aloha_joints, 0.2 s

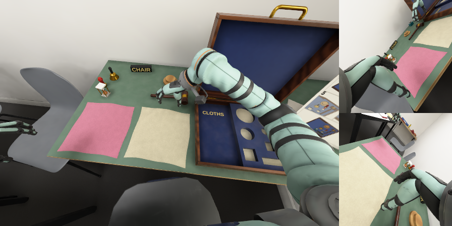R joints 63 45 -34 117 102 -95 29, 469 -55 123, 0 0 -100, 33 94 0, 67, tips 13 1 106, 18 78 106, 3 82 105. L joints -20 59 55 136 122 -91 21, 334 383 164, 8 -12 -99, -89 45 -13, 67, tips 13 -1 106, 18 -78 106, 3 -82 105. Torso joints 152. Base. Head -7 44. Camera 198 -8 488, 52 -9 -85, -12 -99 3
[-0.342, 1.031, 0.964, 2.382, 2.135, -1.584, 0.367, 0.83, 0.013, -0.001, 0.106, 0.018, -0.078, 0.106, 0.003, -0.082, 0.105, 1.100, 0.784, -0.598, 2.049, 1.782, -1.660, 0.505, 0.83, 0.013, 0.001, 0.106, 0.018, 0.078, 0.106, 0.003, 0.082, 0.105, 0.152, 0.000, 0.000, 0.000, -0.125, 0.769]

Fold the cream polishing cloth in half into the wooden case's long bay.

[-0.225, 0.956, 0.711, 2.373, 2.159, -1.586, 0.120, 0.88, 0.013, 0.004, 0.105, 0.018, -0.083, 0.105, 0.003, -0.083, 0.105, 1.079, 0.765, -0.604, 2.034, 1.757, -1.651, 0.474, 0.88, 0.013, -0.004, 0.105, 0.018, 0.083, 0.105, 0.003, 0.083, 0.105, 0.152, 0.000, 0.000, 0.000, -0.126, 0.769]
